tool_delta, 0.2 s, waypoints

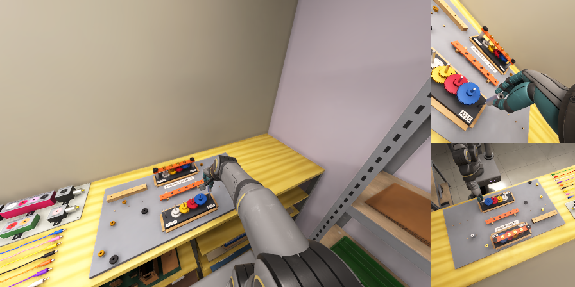R -28 489 419, 0 100 1, -44 0 90, 10, tips 13 28 105, 21 50 106, 5 51 105. Base. Camera 624, 0 55 83, 100 0 0

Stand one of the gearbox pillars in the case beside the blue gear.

R500500507500500500490t500505499i499498499m500496499
